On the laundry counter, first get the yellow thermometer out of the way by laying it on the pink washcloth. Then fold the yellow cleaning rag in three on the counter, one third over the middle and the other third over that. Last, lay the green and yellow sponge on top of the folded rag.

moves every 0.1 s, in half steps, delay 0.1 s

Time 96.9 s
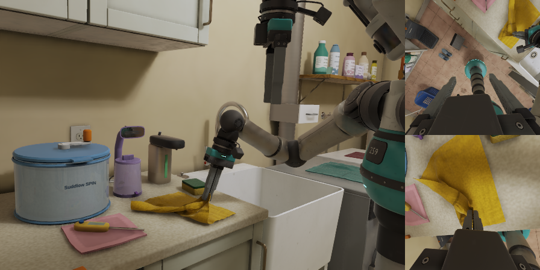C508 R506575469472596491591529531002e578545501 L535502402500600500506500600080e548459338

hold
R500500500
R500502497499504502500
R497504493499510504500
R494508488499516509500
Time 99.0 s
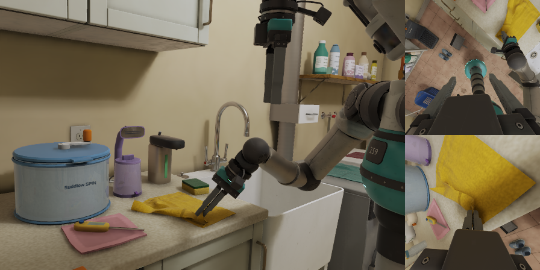C508 R501582455441580510579560488002e585560488 L535502402500600500506500600080e548459338

R490484493499478484500
R489480492498474482500e460472511
R485480489500472480500
R485482487501470478500
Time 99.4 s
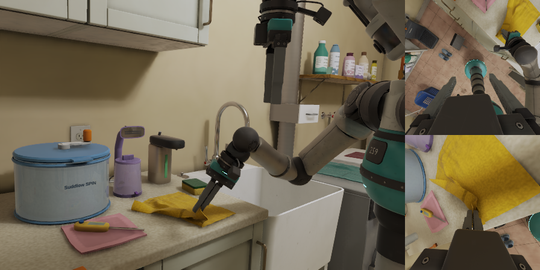C508 R499578453450587501587550501002e579556489 L535502402500600500506500600080e548459338

R484484484502470477500
R484486484504470478500
R482490484505470479500
R482490484504472481500
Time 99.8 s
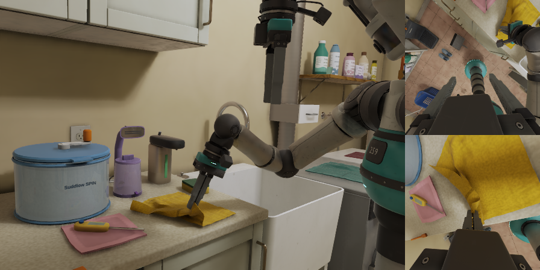C508 R495575450465594493591535522002e568550488 L535502402500600500506500600080e548459338

R486490485503476482500e457466491
R490492490502482487500e469464502
R495496496e485478504
hold
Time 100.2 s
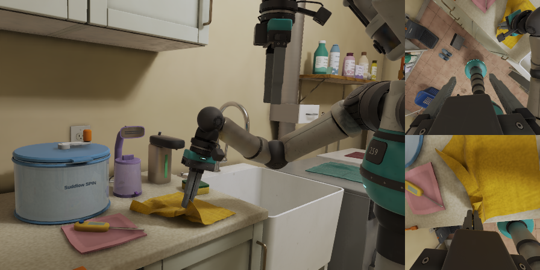C508 R492573447478597491590524537002e559543485 L535502402500600500506500600080e548459338

R500502500500500500500
hold
hold
hold
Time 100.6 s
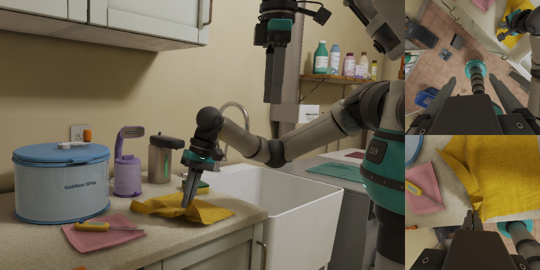C508 R492574447478597491590524537002e558543486 L535502402500600500506500600080e548459338

R500500497502492497500
R496502495504484495500
R493506493506478492500
R493506490507472490500
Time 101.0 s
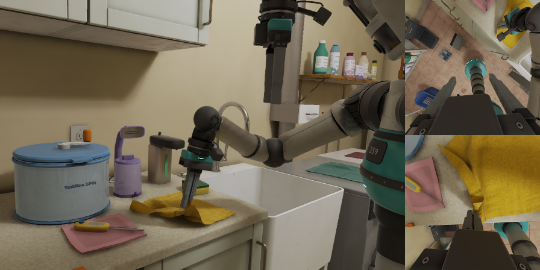C508 R492574446481598491587521544002e557542485 L535502402500600500506500600080e548459338

R493506490508468489500e474474488
R493506490510468490500e471466492
R491506491510468490500e473470486
R491506491508468489500
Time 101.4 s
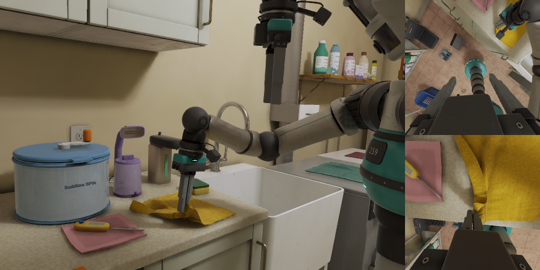C508 R490575444490599494576511564002e552537482 L535502402500600500506500600080e548459338

R493508493508468489500
R493510493511468491500
R491510491512470494500
R491510491512470494500
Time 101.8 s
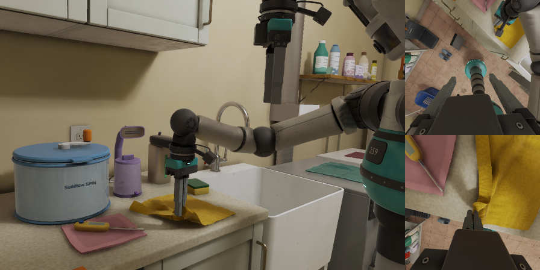C508 R489577442499600500559501581002e547533477 L535502402500600500506500600080e548459338

R494512491512468494500
R494512491514468495500
R493512493514468495500
R491512491514468495500
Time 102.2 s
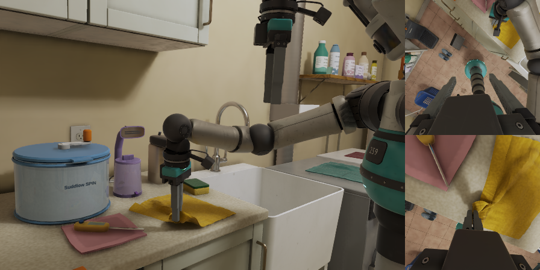C508 R487580441502600510539490592002e543530471 L535502402500600500506500600080e548459338

R491512491514470495500
R493514493514470495500
R493512493512468497500
R493512490512468497500
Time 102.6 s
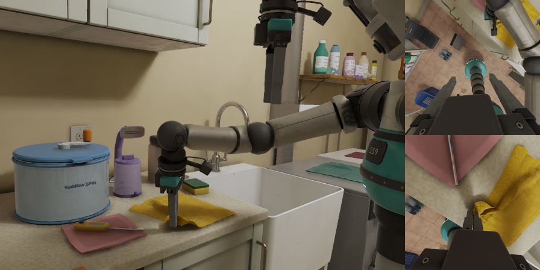C508 R486583439502598520516480597002e541528464 L535502402500600500506500600080e548459338

R493510493512474497500
R495508494508482499516
R497502498503490500500
R500500500501498498522
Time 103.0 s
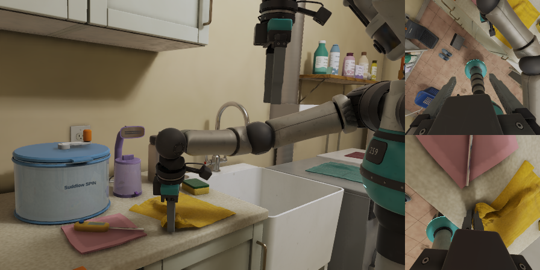C508 R484585437500596527499473596008e540528460 L535502402500600500506500600080e548459338

R500496500500500500500
R500494500500500500505
R500488500
R499478494 L499502502
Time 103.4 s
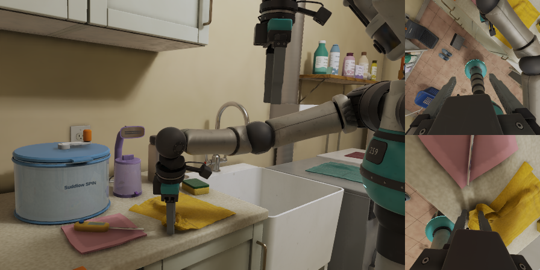C508 R484584437500596528499472596027e539527460 L535502402500600500506500600080e548459338

R500462490 L493508503
R498448489499500502505 L483516507500500503497
R490446500496500505500 L466530513500498507500
R478454516496500509503 L449546520500498510497
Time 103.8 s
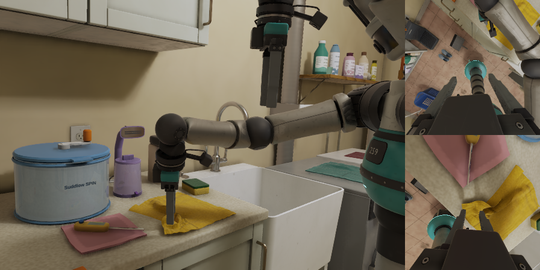C508 R484575436499596527499473596032e538524459 L532505403499600500506500600077e547460338

R461478541490500517500 L435558525500498510500
R446496562486500527504e513500564 L428566527501498513497
R439506574485500528500e523504571 L426568528501496513500
R438506576483500530504e524504566 L426568528501496513497
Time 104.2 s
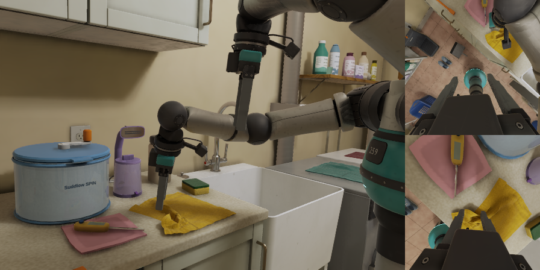C508 R475571446485597519502481598039e540522468 L519518409491600500504500600071e542465343

R436506575483500530500e527508559 L426568528501498513500
R439506574483500530500 L425568529499498514497
R444504568486500529500 L426566528499498514500
R453502558488500523503 L428566527502498514500
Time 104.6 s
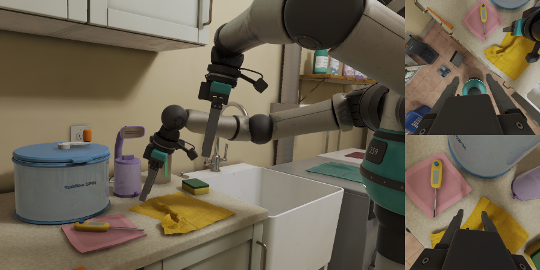C508 R461572462464593508505494600043e545524480 L502532415482598499502501600065e537473350

R466500540493500517500 L434560524502498511500e486530537
R480500525495500511500 L440552521500498510497
R490502510 L458534517500498510500
R498500503 L477522508
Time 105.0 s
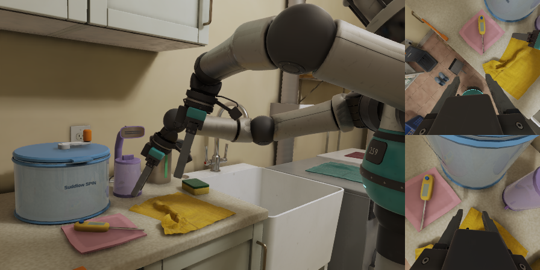C508 R455572470454589503506500600046e548525485 L489545420474597499500501600062e533480358

L490510503
hold
hold
L500498500
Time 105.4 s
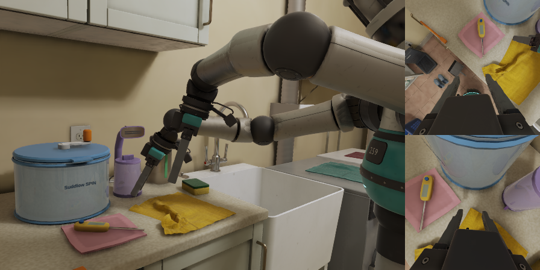C508 R455572470454589503506500600046e548525485 L487547421473596499500501600062e533482360

R500502500
R499506502500508500500
R498512503500516500497
R496518505500524500500
R494522508502530501500
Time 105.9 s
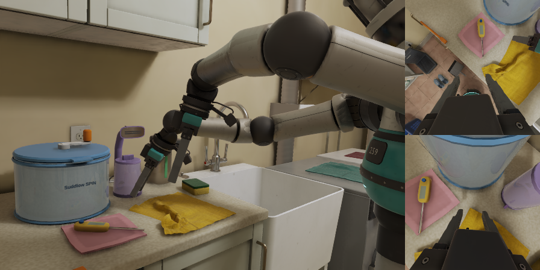C508 R455573470454589505511500599043e547526484 L487546421473596500500500600062e533482360

R493524510500534503500
R494522508500532503500
R497518508500528500500
R498514506500520500500
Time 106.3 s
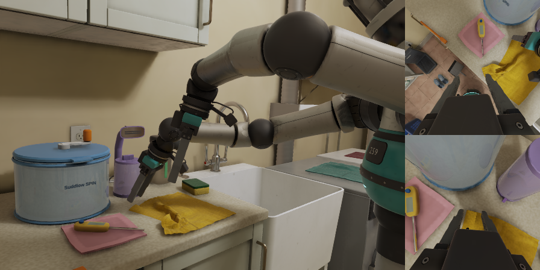C508 R453578472455588516534500594043e545527479 L487546421473596500500500600062e533482360

R498506503500510500500
hold
hold
hold
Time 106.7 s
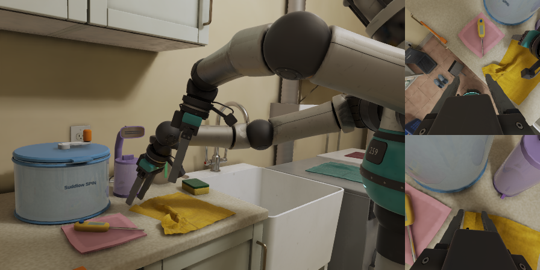C508 R453580473457588520543500590043e544527477 L487546421473596500500500600062e533482360

R500502500
R500508500
R503510500
R502510497
R503510500
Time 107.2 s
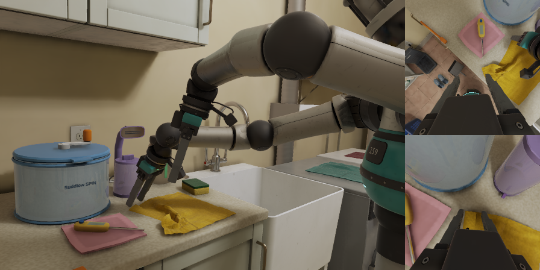C508 R453581472457588520542500591043e544528477 L487546421473596500500500600062e533482360

R503510500
R503510500
R500510500
R500510500
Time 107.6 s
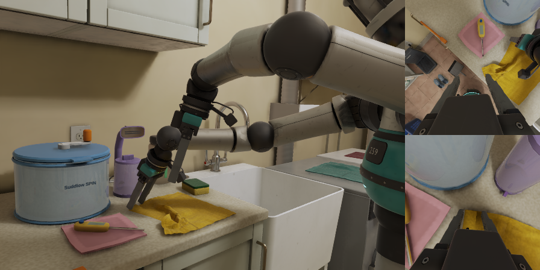C508 R454583472457588520542500591043e545529477 L487546421473596500500500600062e533482360

R498508499
R498508499
R500508500
R502510501
